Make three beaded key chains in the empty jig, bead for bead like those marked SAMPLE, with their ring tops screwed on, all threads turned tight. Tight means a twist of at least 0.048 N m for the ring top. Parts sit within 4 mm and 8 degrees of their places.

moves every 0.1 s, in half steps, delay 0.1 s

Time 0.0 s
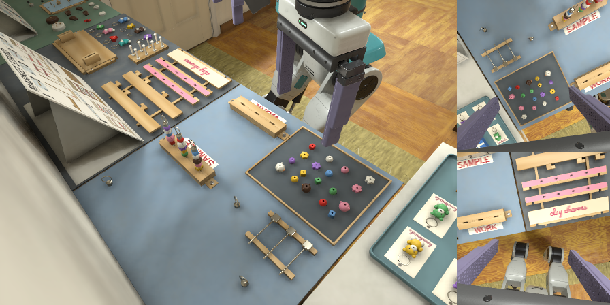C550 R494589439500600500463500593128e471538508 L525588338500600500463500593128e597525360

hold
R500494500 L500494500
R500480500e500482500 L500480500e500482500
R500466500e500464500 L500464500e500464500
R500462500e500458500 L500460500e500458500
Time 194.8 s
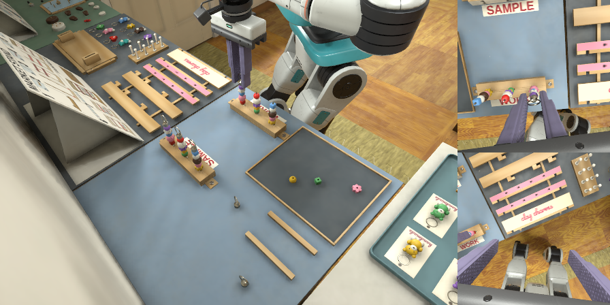C550 R479580458500600500484500599128e472529531 L500620405500600500431500572023e553556352

hold
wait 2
L500500500500544500500
L500500500500588500500
L500500500500604500500
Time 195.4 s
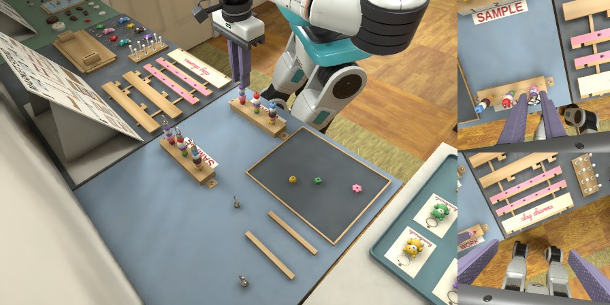C550 R479580458500600500484500599128e472529531 L500620405500600500450500586023e553556352

L500500500500604500500
L500500500500604500500
L500500500500606500500e498496500
L500500500500606500500
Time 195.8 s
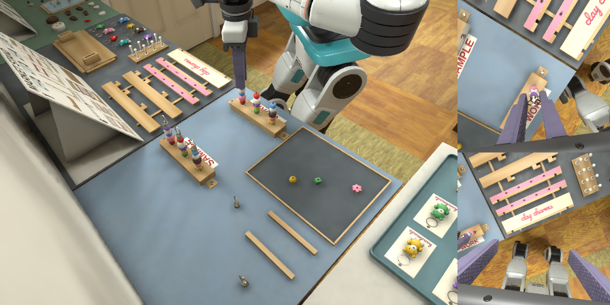C550 R479580458500600500484500599128e472529531 L500620405500600500537500593023e553556352

L500500500500604500500
L500500500500604500500
L500500500500604500500
L500500500500604500500
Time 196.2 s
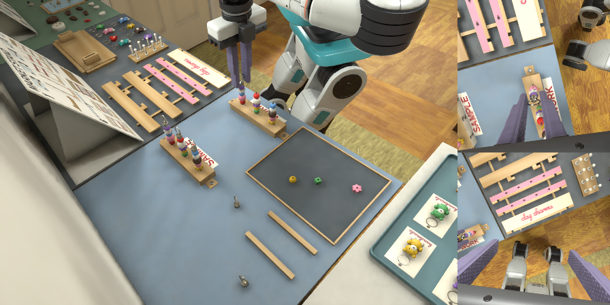C550 R479580458500600500484500599128e472529531 L500620405500600500588500548023e553556352

L500500500500606500500e498494500
L500500500500606500500
L500500500500602500500
L500500500500588500500
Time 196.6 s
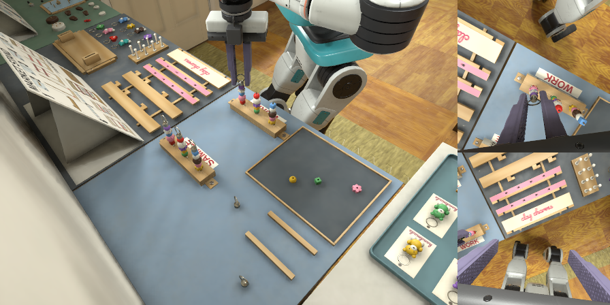C550 R479580458500600500484500599128e472529531 L500620405500600500595500470023e553556352

L500500500500572500500
L500500500500556500500
L500500500500546500500
L500500500500538500500
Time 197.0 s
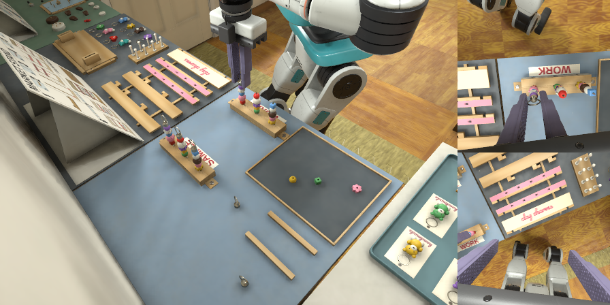C550 R479580458500600500484500599128e472529531 L500620405500600500569500427023e553556352

L500500500500530500500
L500500500500518500500
hold
hold
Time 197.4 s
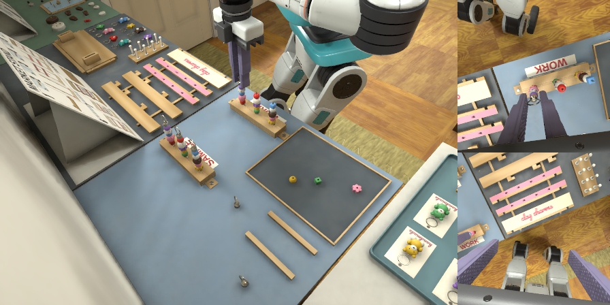C550 R479580458500600500484500599128e472529531 L500620405500600500554500416023e553556352

L500500500500502500512
hold
hold
hold
L500496500
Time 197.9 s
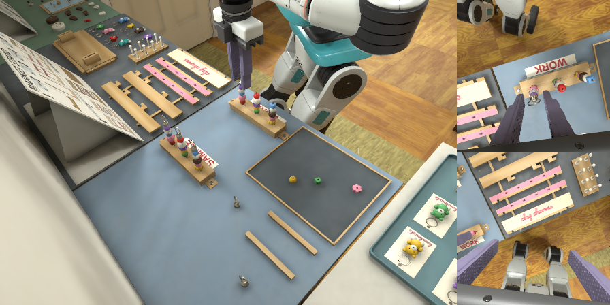C550 R479580458500600500484500599128e472529531 L500620405500600500554500416034e553556352

L500478500
L500454498
L500424492
L498404484500496500500
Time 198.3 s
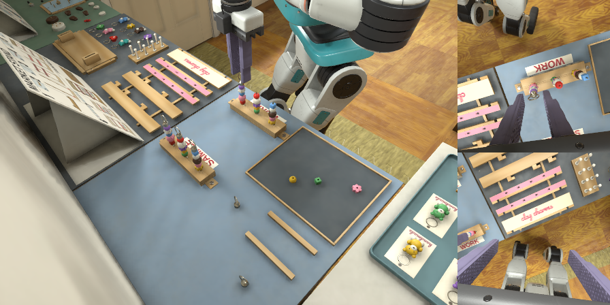C550 R479580458500600500484500599128e472529531 L500612404500600500553500416034e553555352

L500424465502472498500
L500458445503446495500
L499490426505430495500
L500512418505422497500
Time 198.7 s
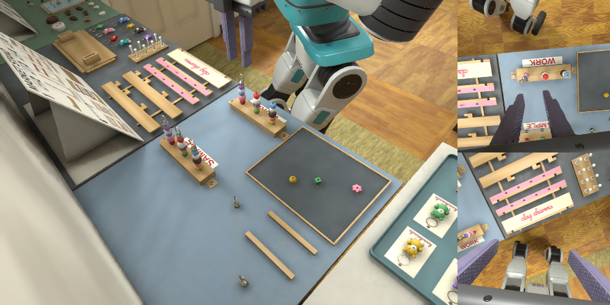C550 R479580458500600500484500599128e472529531 L500599393501600503579500439034e559551351

L501524414503420497500
L500528410503420497500
L497528408506422499500
L497528408504422501500
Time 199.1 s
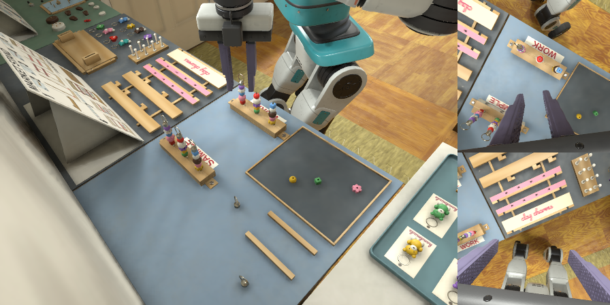C550 R479580458500600500484500599128e472529531 L500604376501600507599500489034e569550351

L497528408504420501500
L495528409505420503500
L495526409503422503500
L495526409503422503500e516500500
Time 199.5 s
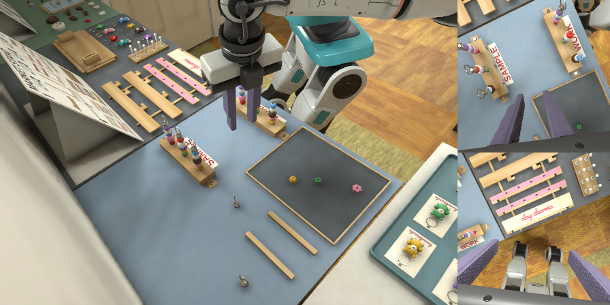C550 R479580458500600500484500599128e472529531 L499610355494599511588500548034e577548352

L495528407501420504500e513502501
L495528405501420506500e506502499
L497526404501420506500e502502500
L497526404499420506500
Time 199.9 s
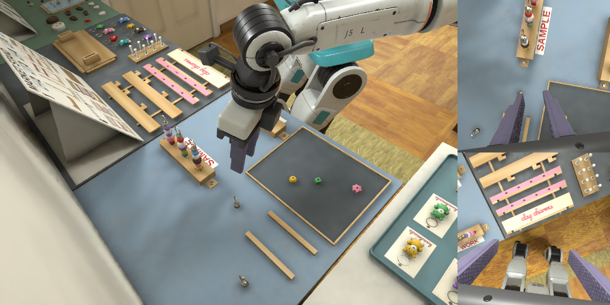C550 R479580458500600500484500599128e472529531 L498616334486599507544500590034e579548352

L495528405499422506500
L495528405499422506500
L497528404497420507500
L498526404495422505500
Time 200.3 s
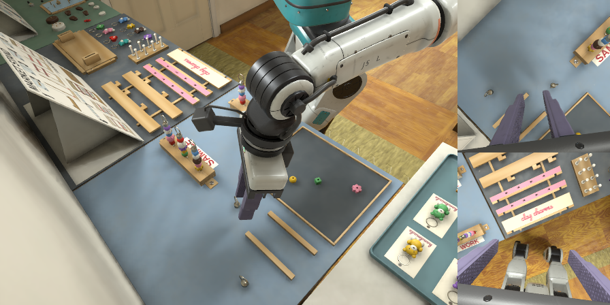C550 R479580458500600500484500599128e472529531 L497623310479598495476500597034e575550351

L499526406495424505500
L498524412495428505500
L499518433495444503500
L498512457496464501500
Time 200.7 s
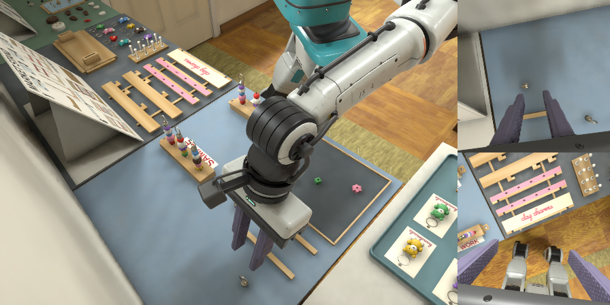C550 R479580458500600500484500599128e472529531 L497628292482597483431500572034e567553351

L497506480498482500500
hold
hold
hold
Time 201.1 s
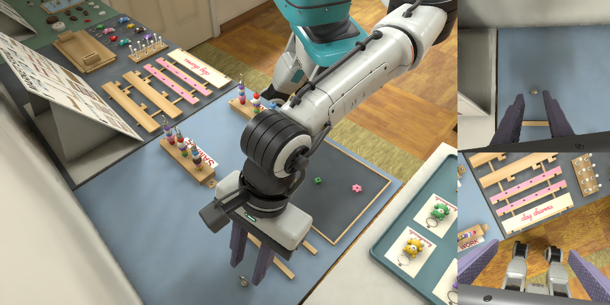C550 R479580458500600500484500599128e472529531 L497629289484597481425500566034e565554351

L495518497
L492534494498500502500
L492536494
L494530493
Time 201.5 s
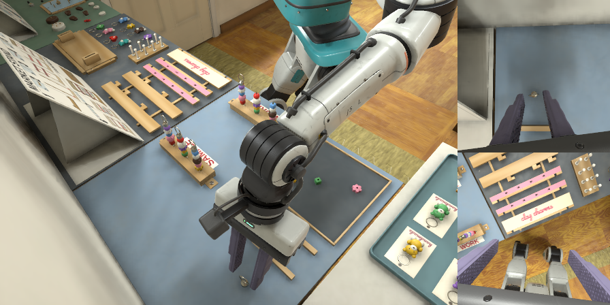C550 R479580458500600500484500599128e472529531 L496634288483597480425500566034e563555351

L495526495
L495522497
L498512498
hold
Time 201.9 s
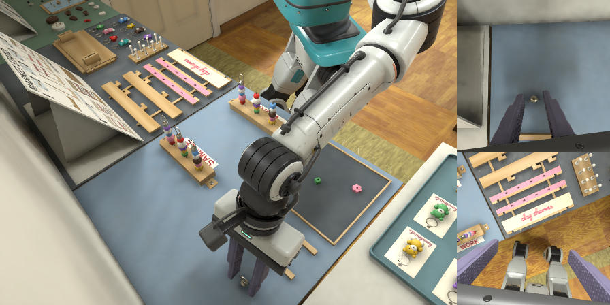C550 R479580458500600500484500599128e472529531 L495639287483596480425500566034e560557351

hold
L500500500500500500482
hold
hold
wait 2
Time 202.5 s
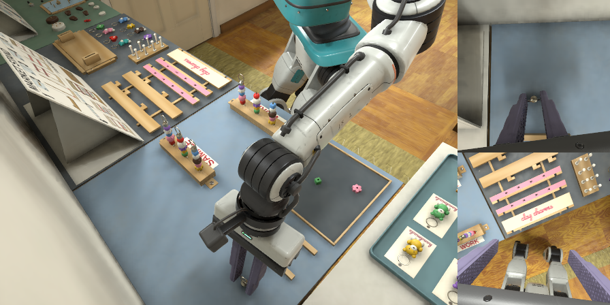C550 R479580458500600500484500599128e472529531 L495639287483596480425500566023e560557351

hold
hold
L500500500500500500492
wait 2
L502480510
L505462521500504500500
L507462537500530500500
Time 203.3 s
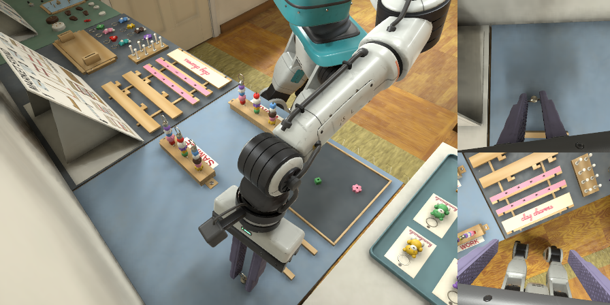C550 R479580458500600500484500599128e472529531 L495636289483596480425500566023e561556351

L506470554502558500500
L510476570502574500500
L514480579502580500500
L516482587502584500500
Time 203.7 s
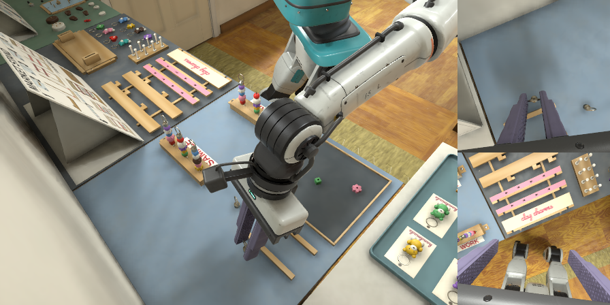C550 R479580458500600500484500599128e472529531 L497630301476596489461501592023e573551351

L517482591502584500500e545486506
L519482590502584500500
L519480590502584500500
L521482592502584500500
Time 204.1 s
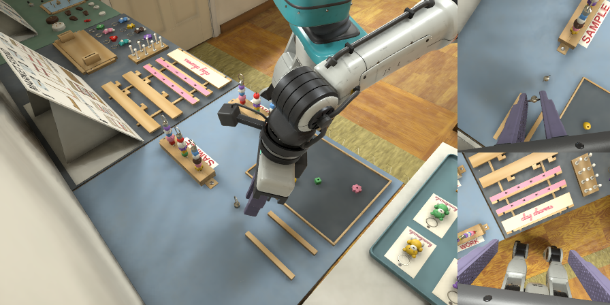C550 R479580458500600500484500599128e472530531 L502625323475597507531501595023e584546353

L521482592502584500500
L521480590502584500500
L522480587502582500500
L522482587502582500500
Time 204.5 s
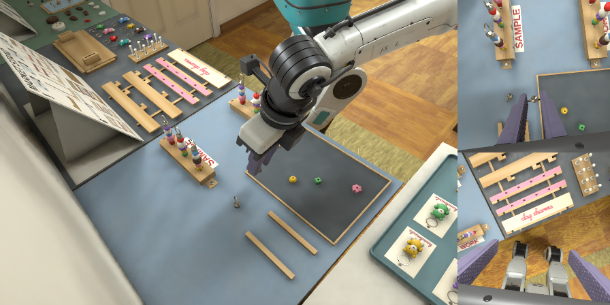C550 R479580458500600500484500599128e472530531 L506621341483597519577501564023e587545354

L522482587502582500500e495508497
L524482587502582498500e489508496
L524480585502582498500e487506495
L525482582502584498500e487508495
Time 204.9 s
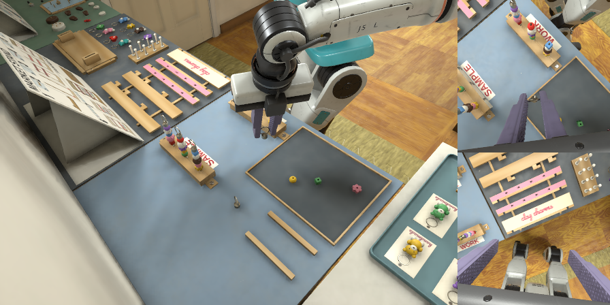C550 R479580458500600500484500599128e472529531 L511617360498597525600500506023e587546354

L525482581502582500500
L524482579502580500500
L521482573502574500500
L515486556502556500500
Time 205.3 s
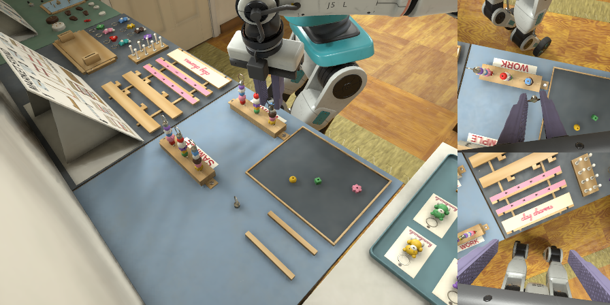C550 R479580458500600500484500599128e472529531 L517613379515597520580500441023e581547353

L510492537502538500500
L506496517502518500500
L501500506
hold
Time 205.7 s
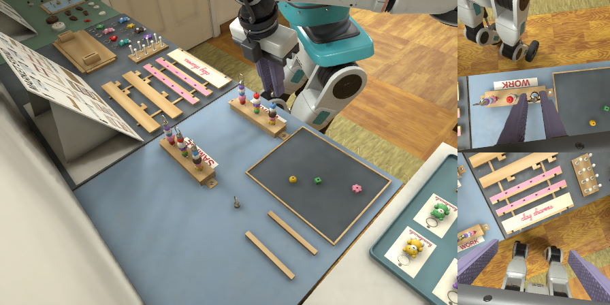C550 R479580458500600500484500599128e472529531 L519611384519597518569500427023e579548352

hold
L500510500500500500500
L500518500502502500500
L500518500
L500512500
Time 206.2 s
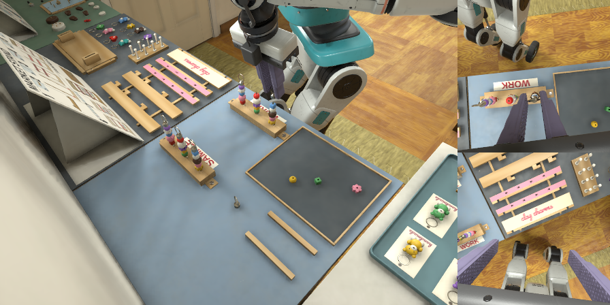C550 R479580458500600500484500599128e472529531 L519613384519596519568501427023e579548352

L500510500
L500510500
hold
hold
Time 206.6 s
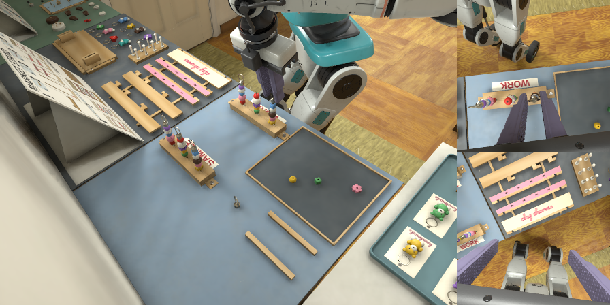C550 R479580458500600500484500599128e472529531 L519616384519596519568501427023e578548352

L500500500
hold
L500498500
L500490500
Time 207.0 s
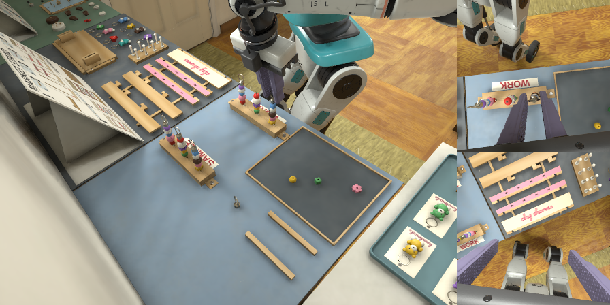C550 R479580458500600500484500599128e472529531 L519616384519596519568501427023e579548352

L500482500
L500478500
L500480500
L500488500
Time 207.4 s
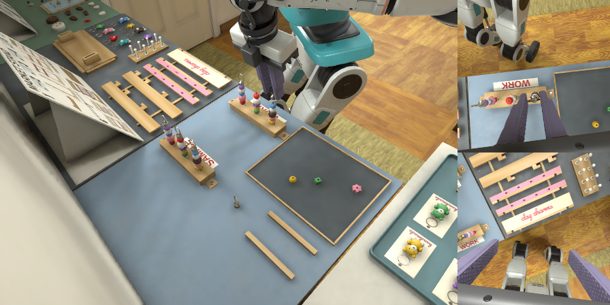C550 R479580458500600500484500599128e472529531 L519613384519596519568501427023e579548352

hold
hold
hold
L500510500500500502500
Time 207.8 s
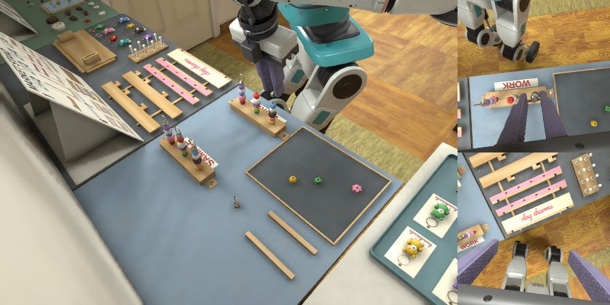C550 R479580458500600500484500599128e472529531 L519611384519596519568501427023e579548352

L500518500
L500518500500498502500
L500514500
L500512500
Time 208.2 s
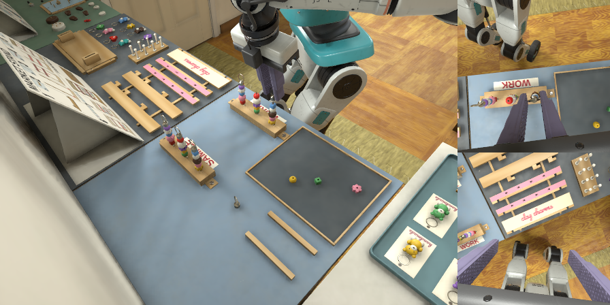C550 R479580458500600500484500599128e472529531 L519615384518596520569502427023e580548352

L500510500
hold
hold
hold
L500490500
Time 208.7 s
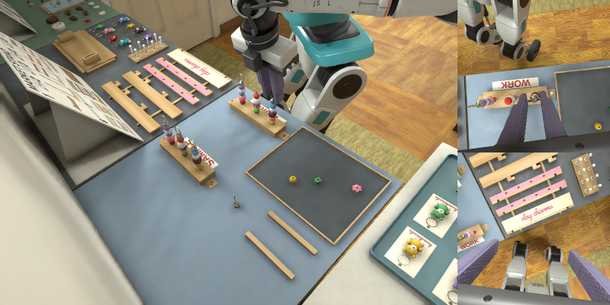C550 R479580458500600500484500599128e472529531 L519616384518596519569502427023e580548352

L500480500
L500478500
L500480500
L500488500
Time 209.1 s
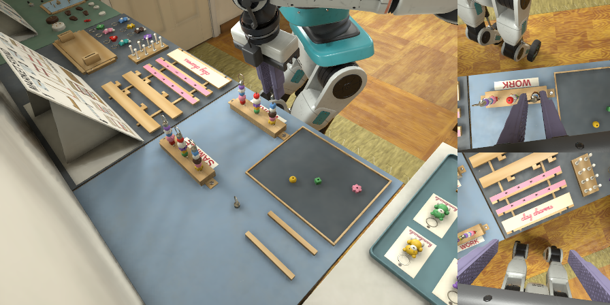C550 R479580458500600500484500599128e472529531 L519613384517597519569502427023e580548352

hold
hold
L500510500
L500518500
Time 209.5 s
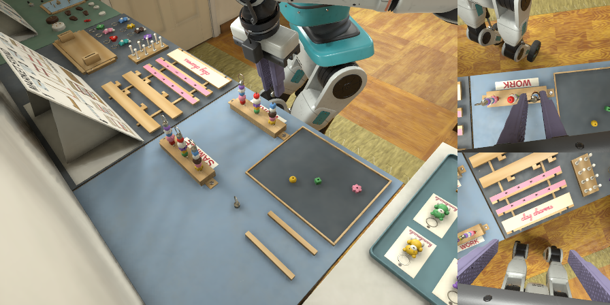C550 R479580458500600500484500599128e472529531 L519611384517597519569502427023e580548352

L500518500
L500514500500502500500
L500510500
L500510500
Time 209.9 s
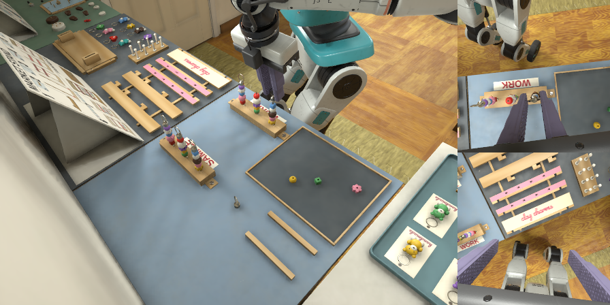C550 R479580458500600500484500599128e472529531 L519615384518596520568502427023e579548352

hold
hold
hold
L500490500
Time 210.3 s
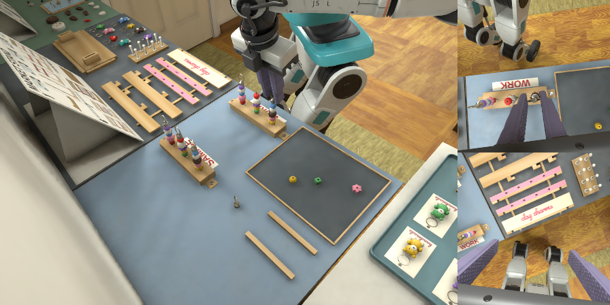C550 R479580458500600500484500599128e472529531 L519616384518596519568502427023e579548352

L500480500
L500478500
L500480500
L500488500
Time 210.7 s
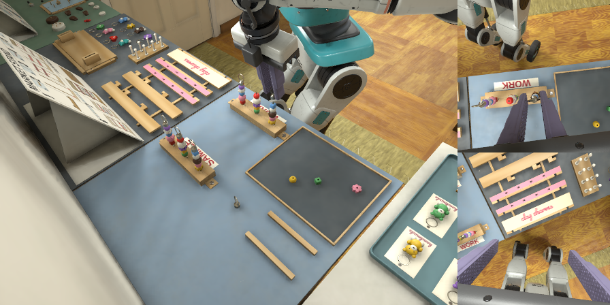C550 R479580458500600500484500599128e472529531 L519613384518596519568502427023e579548352

hold
L500500500
hold
hold
L500510500500498500500
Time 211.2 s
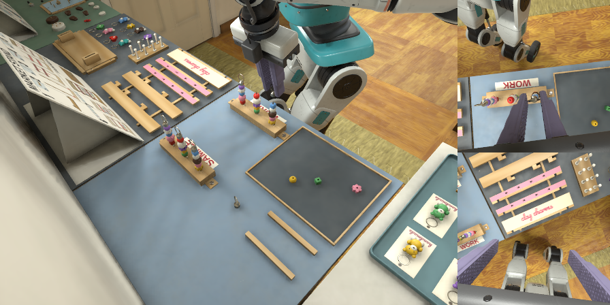C550 R479580458500600500484500599128e472529531 L519611384518596519568502427023e579548352

L500518500
L500518500
L500514500
L500510500
